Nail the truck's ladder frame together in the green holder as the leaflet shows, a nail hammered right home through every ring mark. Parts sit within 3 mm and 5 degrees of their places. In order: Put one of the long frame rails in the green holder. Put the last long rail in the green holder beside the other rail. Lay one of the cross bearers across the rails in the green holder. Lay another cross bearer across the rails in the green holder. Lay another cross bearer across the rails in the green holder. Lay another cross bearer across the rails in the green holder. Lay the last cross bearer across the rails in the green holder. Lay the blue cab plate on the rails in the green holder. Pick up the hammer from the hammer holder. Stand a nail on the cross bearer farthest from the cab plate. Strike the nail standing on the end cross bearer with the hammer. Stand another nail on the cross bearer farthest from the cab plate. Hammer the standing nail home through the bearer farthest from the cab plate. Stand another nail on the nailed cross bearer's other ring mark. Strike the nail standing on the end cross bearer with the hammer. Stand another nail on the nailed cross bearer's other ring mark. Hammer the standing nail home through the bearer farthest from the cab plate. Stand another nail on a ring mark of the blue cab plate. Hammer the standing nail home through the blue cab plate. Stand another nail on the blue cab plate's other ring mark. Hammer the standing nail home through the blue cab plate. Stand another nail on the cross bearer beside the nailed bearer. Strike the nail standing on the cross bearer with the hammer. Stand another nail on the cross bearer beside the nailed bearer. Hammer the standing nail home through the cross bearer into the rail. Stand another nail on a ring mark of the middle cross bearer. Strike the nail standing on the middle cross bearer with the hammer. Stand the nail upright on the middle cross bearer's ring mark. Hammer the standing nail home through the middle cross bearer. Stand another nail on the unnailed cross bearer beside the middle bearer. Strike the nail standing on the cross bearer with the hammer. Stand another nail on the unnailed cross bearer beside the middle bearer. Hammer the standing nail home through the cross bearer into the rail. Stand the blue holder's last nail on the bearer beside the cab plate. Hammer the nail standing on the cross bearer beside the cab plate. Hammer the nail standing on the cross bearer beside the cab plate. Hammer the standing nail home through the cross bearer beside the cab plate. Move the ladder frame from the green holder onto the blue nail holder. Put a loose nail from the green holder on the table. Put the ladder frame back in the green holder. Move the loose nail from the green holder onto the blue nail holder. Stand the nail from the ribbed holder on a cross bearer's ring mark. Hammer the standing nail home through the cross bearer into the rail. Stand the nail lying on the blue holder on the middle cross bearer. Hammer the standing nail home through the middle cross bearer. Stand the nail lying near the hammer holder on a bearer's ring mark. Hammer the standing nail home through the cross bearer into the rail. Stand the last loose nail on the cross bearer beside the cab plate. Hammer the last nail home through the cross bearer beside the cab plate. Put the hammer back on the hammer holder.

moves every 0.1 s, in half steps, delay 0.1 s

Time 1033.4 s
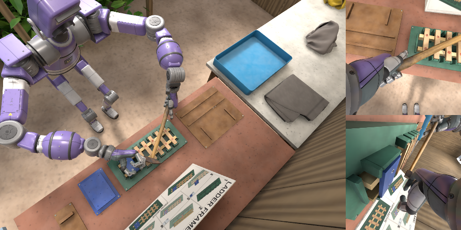C565 R480720283557522421581504559007t518531606i518563607m507543575r490540566e362689310 L501729366432572489428436526000t565403578i522461563m506459552r488460547e491677449

R521386512i501497500
R530318517e524338519 Le501502508
R514366518i500502501
R503438506t500502500i500499500
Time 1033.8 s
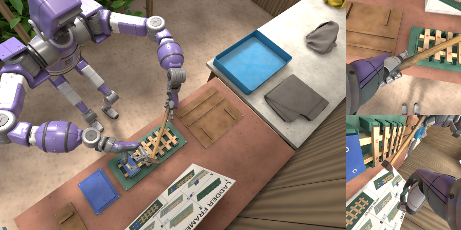C565 R485693286556519420580511559006t518531606i519560608m507543575r490540566e366663312 L501729366431572489428436526000t565404578i522462563m506459552r488460547e491678449

R493508489504506502500t500505500i500495500
R485532476510514501500t500505500i500495500
R471548467516522500500t500504500i500495500 L500500500498500500500
R466558460520526498500i501495500
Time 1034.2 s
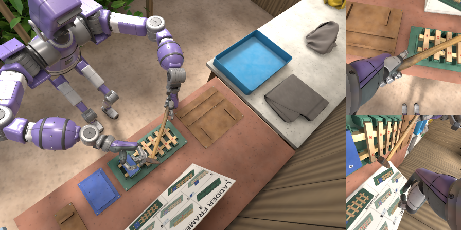C565 R481698282548526416585508551000t518536607i519556608m507543575r490540566e365665312 L501729365431572489428436526000t565404578i522462563m506459552r488460547e491678449

R465566454522528498500t500502500i501495500
R465564456522528500500t500502500
R472550465516522500500t500503500i500498500
R481534476512516499500t500504500
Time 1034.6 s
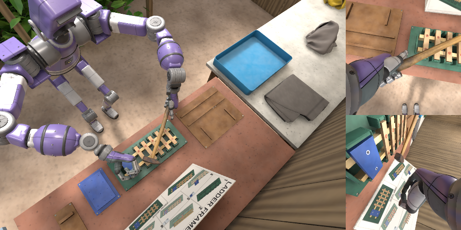C565 R473711272532538413594501535000t518538607i519552608m507543575r490540566e364672310 L501729365432572489428436526000t565404578i522462563m506459552r488460547e491678449

R487520487t500505500
R496506496502502500500t500501499i500498499
Rt500502498i500497498m500500498r500500498
Rm500500497r500500497
Rm500500497r500500497 L500498500
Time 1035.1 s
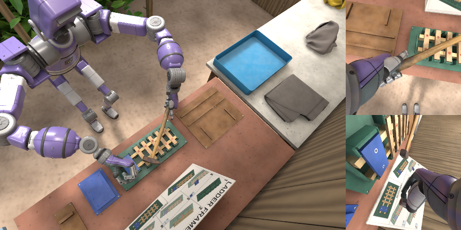C565 R472714271528541413595500531000t517540607i519551608m507543573r490540565e364673310 L501729365431572489428436526000t565404578i522462563m506459552r488460547e491678449

Rm500500497r500500497 L500484500
Rm500500497r500501498 L500464500
Rr500501498 L500448498
Rm500500498 L500442498
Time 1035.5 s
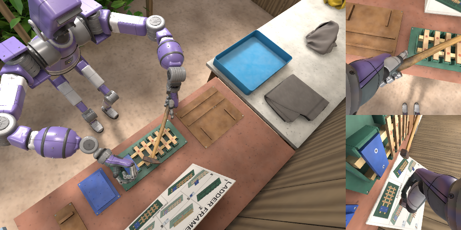C565 R472714271528541413595500531000t517540606i519551608m507543570r490541561e364673310 L501725366432572489428435525000t565403578i522461563m506459552r488460547e491675449

L502450500491500493500
L506456501484496484500e503474530
L504458502481492472500
L496460504482490460500
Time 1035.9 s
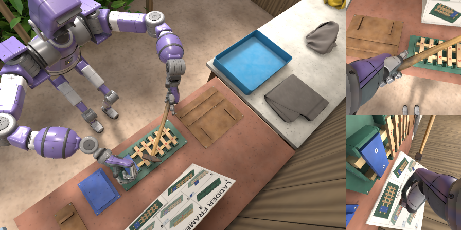C565 R472714271528541413595500531000t517540606i519551608m507543568r490541561e364672310 L502714365439577484422444527000t565403578i522461563m506459552r488460547e491669454

L492462503483490454500
L490460501481490450500
L490462503481490452500
L490464503481488452500e492474517
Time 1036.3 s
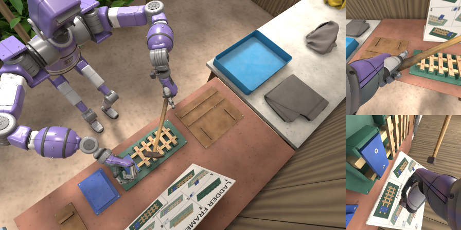C565 R472714271528541413595500531000t517540606i519551608m507543568r490541561e364672310 L502707365471592472406478525000t565404579i522461563m506459552r488460547e490663462

L492464503483488450500
L490464503483488450500
Rt501501499i501498499 L490462503483488450500
L492466503483490452500
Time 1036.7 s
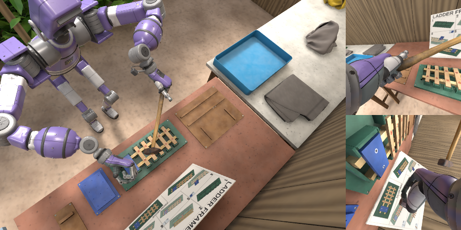C565 R472714271528541413595500531000t517540606i519551608m507543568r490541561e364673310 L501699366509592462403516517000t565404579i522462563m505459552r488460547e489659462

Rt500501499 L492468501481490450500
L492470501483488452500e494486467
L490470499483488452500
Rt500502499 L492470499485490456500
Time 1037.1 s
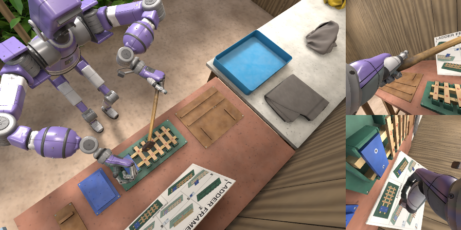C565 R472714271528541413595500531000t517539606i520551608m507543568r490541561e364673310 L500692366544578456415552506000t565404579i522462563m505459552r488459547e488656456

L494478501486492464500
L496474500485492474500
L496380479453494491500e489472493
L496272461415496505500e478446500
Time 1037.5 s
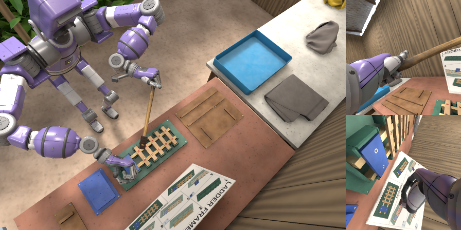C565 R472714271528541413595500531000t517539606i520551608m507543568r490541561e364673310 L500684365563561452429570495000t565404579i522463562m505459552r488459547e486654451

L495402487461500504500t498500500e491478505
L501656528551500496500t500501501e515536496
L511816547608500490500e522578462
L508824551612500486500e516588431
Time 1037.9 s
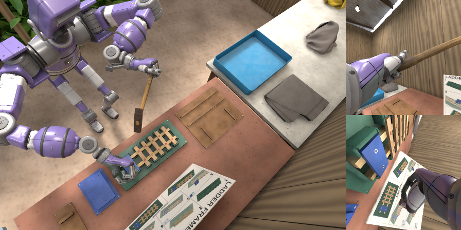C565 R472714271528541413595500531000t517539606i520551608m507543568r490541561e364673310 L500685365564560452430571495000t563403578i522463562m505459552r488459547e487658448

R498500500 L500608520537502496500e503532474
L494358481447500508500e497464542
L493388473430500512500e503490528
L497592492465500508500e513574471
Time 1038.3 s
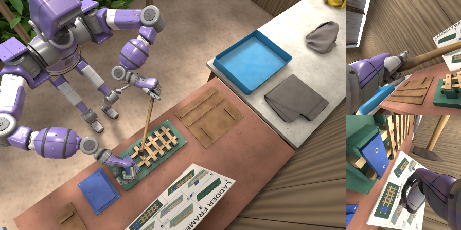C565 R472714271529541413595500531000t517539606i520551608m507543568r490541561e364673310 L500693366566562458432573502000t564404579i522463561m505459552r488459548e488659448

Re504496500 L502656496
L500570498
hold
L496498504
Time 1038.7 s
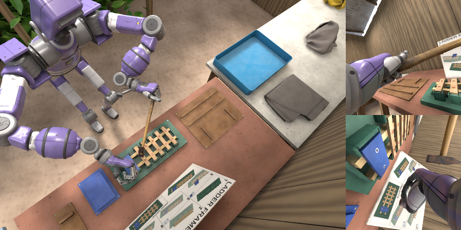C565 R472714271528541413595500531000t517539606i520551608m507543568r490541561e364672310 L500715366565561455430572498000t564404579i522463562m505459552r488459548e489670442

hold
R499504506500494500500
R496502516500484500500
R495502526502476500500i500498499
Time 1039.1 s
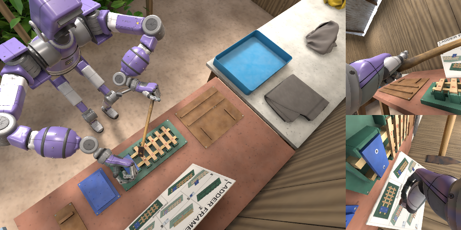C565 R472714272531541414594500534000t517539606i520551608m507543568r490541561e362672310 L500715366564562455430572498000t564404579i522463562m505459552r488459548e489670442

R495504532502468502500
R494506536502464502500
R494506534502464502500
R494506534502464502500
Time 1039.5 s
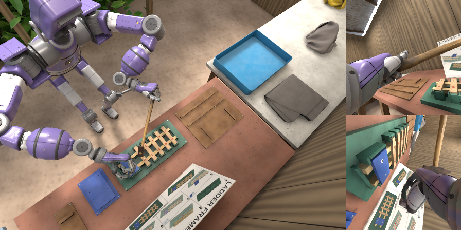C565 R471716279550542424583501555000t517539606i520551608m507543568r490541561e357670310 L500715366564562455430572498000t564404579i522463562m505459552r488459548e489670442

R494506534502464502500
R494506534502464500500
R496506534502464500500
R496508534502466502500
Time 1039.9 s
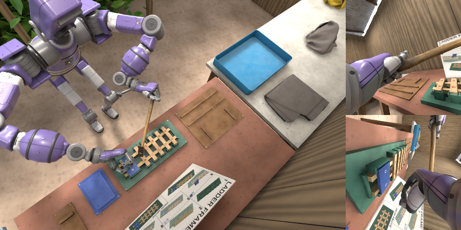C565 R471717287568543441566501576000t517539606i520551608m507543568r490541561e355667310 L500715366564562455430572498000t564404579i522463562m505459552r488459548e489670442

R496506534502466502500
R497506532502464502500e512502499
R496506534502464502500e510512497
R498508534502466502500e512516497
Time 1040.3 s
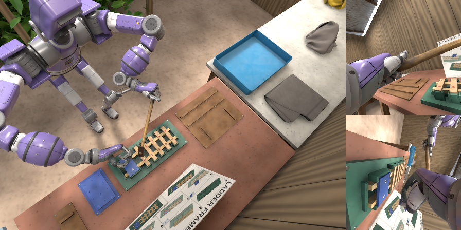C565 R470718295580545461543501590000t517539606i520551608m507543568r490541561e357667310 L500714366564561455430572498000t564404579i522463562m505459552r488459548e489670442

R500508534502466502500e518518498
R510514535502466502500e530524497
R524522537502468502500e546528503
R539528532502478502500
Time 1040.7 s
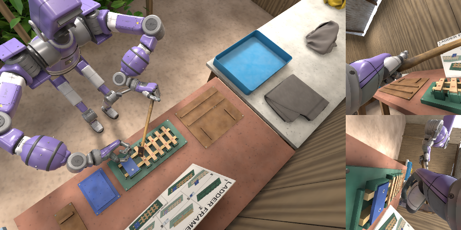C565 R472721304587547483519500598000t517539606i520551608m507543568r490541561e364672310 L500715366564562455430572498000t564404579i522463562m505459552r488459548e489670442

R546532523
R534534516500498500500
R517530506
R506522503
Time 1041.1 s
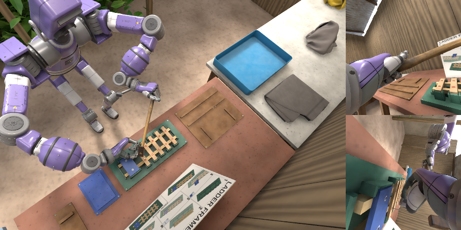C565 R480728309587548490512500599000t517539606i520551608m507543568r490541561e372677312 L500715366564562455430572498000t564404579i522463562m505459552r488459548e489670442

R502516500
R500512500 L500498500
R498510500i500499499
R498512500
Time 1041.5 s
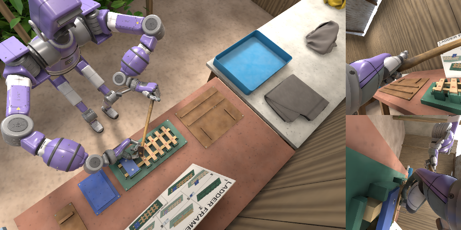C565 R480730309588547489512500599000t517539606i520550607m507543568r490541561e373678312 L500715366564562455430572498000t564404579i522463562m505459552r488459548e489670442

hold
hold
L499362476447500508500e497464524
L496268459412500513500e495442532
Rt501505497i501496498 L497430492470500503500t497499500e499486510
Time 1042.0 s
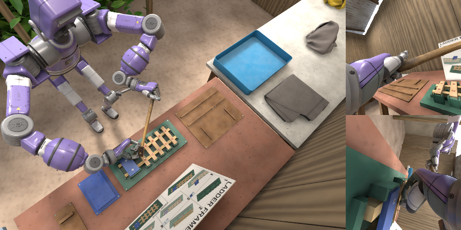C565 R480731309588547489512500599000t517539606i520551607m507543568r490541561e373678312 L500695361563551442429568482000t564404579i522464561m505459552r488459548e488663446

Rt502512493i502489493 L504698533563500493500t500501502e507560475
Rt503519488i503483488m500501498r500500498 L511830549612500488500e501604438
Rt503519488i503483488m500500497r500501497 L507790547602502487500e488610428
L497552512518502498500t500501501e496520485
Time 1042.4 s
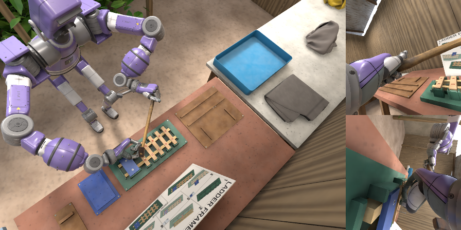C565 R480731309588547489512500599000t517541605i520550606m507544567r490542560e373678312 L501733368566567467432573511000t562400575i522462562m505459553r488460549e488680435

Rm500500497r500501498 L494328477446500512500e507430547
Rr500501498 L499198452406498514500e501390561
Rt503514491i503487491m500500497r500501498 L495202451402498511500t499501502e493410542
Rt502509494i502491494m500500497r500501498 L499438494479500504500t499500501e499484512
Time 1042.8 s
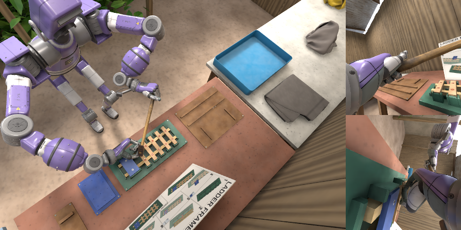C565 R480731309588547489512500599000t517541606i520550607m507544564r490543557e373678312 L500696362563550440428567480000t563403578i522463561m505459552r488459548e489664445

Rt501504497i501496497r500501498 L505690531565500491500t501501501e505552474
Rt501499499i501500500m500501498r500501498 L509822549612502486500e499600437
Rm500501501r500499501 L505788547602502487500e486606426
Ri500500501m500500504r500498503 L498560514522500498500e496524483
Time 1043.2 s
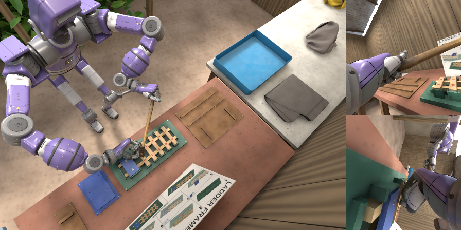C565 R480731309588547489512500599000t517539605i520551606m507544561r490544554e373678312 L501734368566567467432573512000t561400575i522462562m505459553r488460549e488680435

Rm500500505r500498504 L496324477445498510500e510430551
Rm500499504r500499504 L496200449406500512500e503390563
Rm500500503 L494200449400500511500t499501502e497406548
Rt500501500 L497440494481500504500t499501501e500482514
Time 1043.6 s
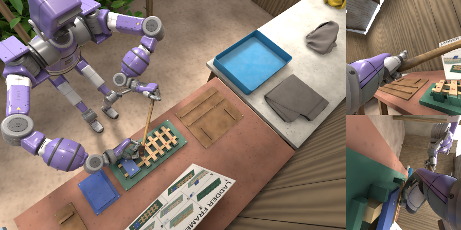C565 R480731309588547489512500599000t518539605i520551606m507544566r490542559e373678312 L500696362563550441429567480000t563403578i522463561m505459552r488459548e489664445

Re500506500 L507688531567500491500t502502502e505554474
L511824549612502486500e499600437
Rm500500501 L505792547602502487500e488606428
L499558512520500498500e496524483
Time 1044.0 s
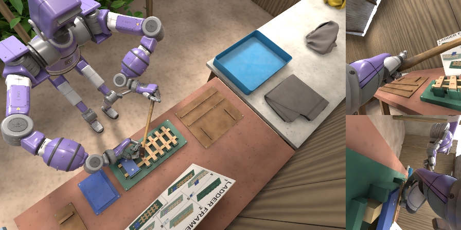C565 R480731309588547489512500599000t517538606i520551606m507544567r490542560e373678312 L501734368566567467432573512000t562400575i522462562m505459553r488460549e488680435

Rt500502499r500499501 L494352483455500509500e509438545
L497334475455500507500e506428541
L498416486t499501502e500464516
L502492500500500500500t500502502e501498506
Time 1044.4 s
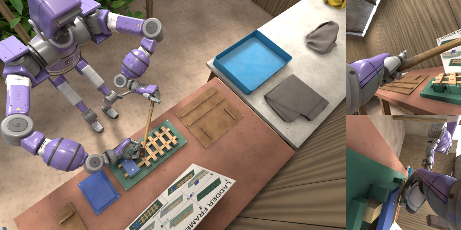C565 R480730309588547489512500599000t517539605i520551607m507544568r490541561e373679312 L500716366564561454430571496000t564403578i522463561m505459552r488459547e489671442

Lt501501501e502500504
L500498500
L498478496490500503500
L499362474447500508500e499458526
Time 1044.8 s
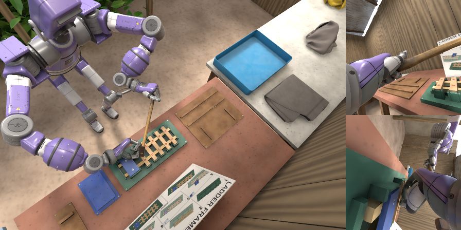C565 R480731309588547489512500599000t517539605i520551606m507544568r490541561e373678312 L500716366565561454430572498000t565404579i522463562m505459552r488459547e489671442

L496280461418500511500e495436530
Ri500499501 L497446492478502502500e501486512
L505696531565500493500e505558472
L511828549612500488500e499606436
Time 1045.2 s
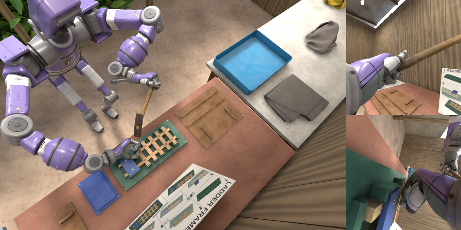C565 R480730309588547489512500599000t517539605i520551607m507544568r490541561e373679312 L499699362563552442429568484000t564403578i522462562m505459552r488459547e489669443

L507796549602502487500e484610422
L498560514518500498500e498522486
L494332477447500510500e510436551
Re502502500 L496200449408500512500e505392565
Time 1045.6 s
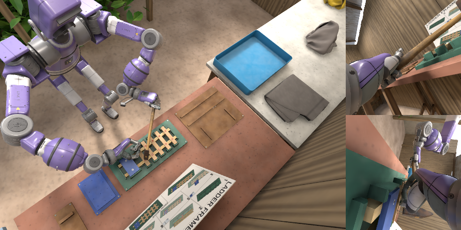C565 R480731309588547489512500599000t517539605i520550606m507544568r490541561e373678312 L500732368565566463431572507000t562400575i522462562m505459552r488460547e489675440

L493202451402500511500t500502502e495406546
L498442496482500502500t500501501e499480512
L507690531565500491500e505554474
L511824549612500486500e497604433
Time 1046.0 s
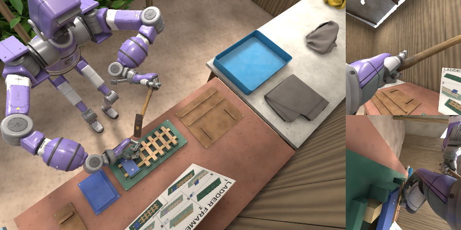C565 R480730309588547489512500599000t517539605i520551607m507544568r490541561e373678312 L499700362563552443429568484000t563402578i522462562m505459552r488459547e489669443

L505788547602502487500e486606426
L497560512520502498500e497524488
L494330477446500512500e510428551
Re500504500 L497196449406500514500e505388565
